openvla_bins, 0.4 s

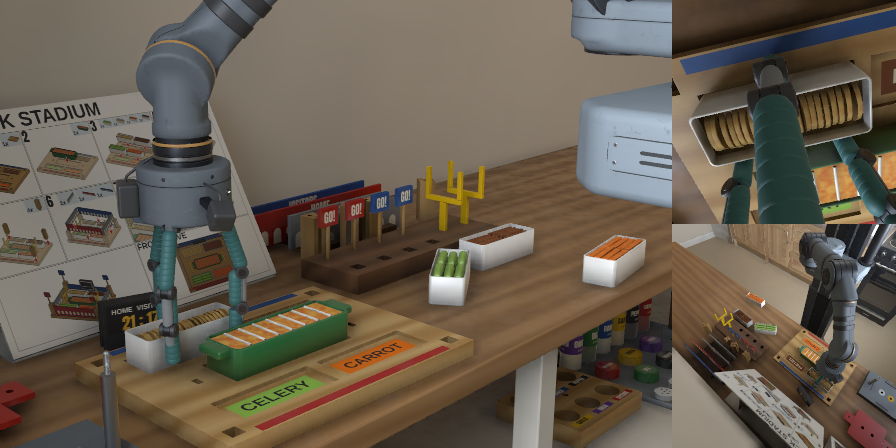R -162 125 1111, 0 96 27, 25 -26 93, 85. Base. Camera 456, 0 -96 -27

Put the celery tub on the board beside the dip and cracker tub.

129 112 124 128 128 128 169 128 128 128
